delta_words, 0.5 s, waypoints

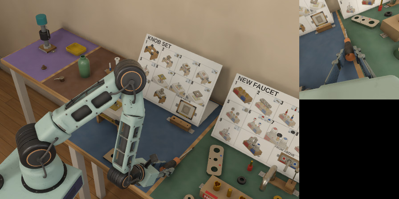R 75 1137 871, 58 58 57, 70 1 -72, 32. Base. Camera 1963, 1 66 75, 100 -1 0

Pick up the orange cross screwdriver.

R left 27 up 69 away 17 tipnear 14 ccw 1 tipleft 15 close 32
